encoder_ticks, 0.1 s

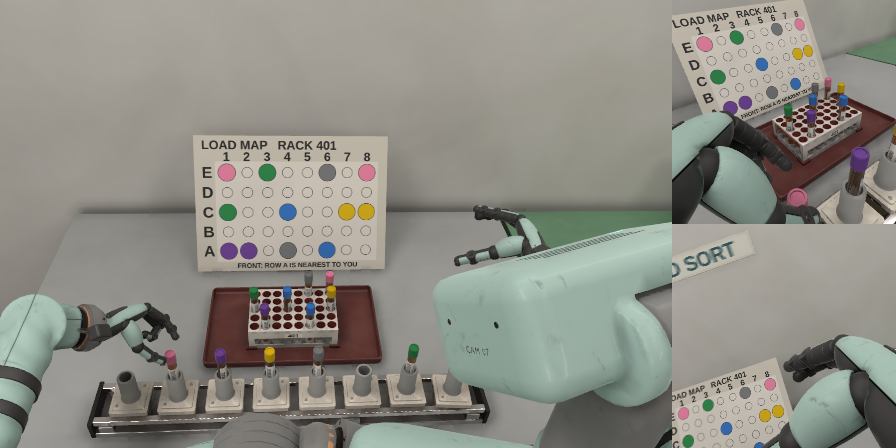R joints 49 15 -29 136 45 -105 135, 411 46 392, 30 88 -37, 95 -26 16, 81, tips 13 -10 103, 18 89 104, 3 90 105. L joints -31 64 36 103 136 -76 15, 301 476 177, 0 -63 -77, -100 0 0, 22, tips 13 -15 105, 13 -63 106, 5 -36 62. Torso joints 326. Camera -219 153 883, 78 10 -62, 17 -98 5
2608,2220,1713,3599,2561,856,3590,81,13,-10,103,18,89,104,3,90,105,1695,2774,2454,3218,3592,1183,2223,22,13,-15,105,13,-63,106,5,-36,62,326

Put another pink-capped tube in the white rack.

2608,2220,1713,3599,2561,855,3590,81,13,-10,103,18,89,104,3,90,105,1693,2770,2452,3216,3591,1181,2219,22,12,-15,105,13,-63,106,5,-36,62,326
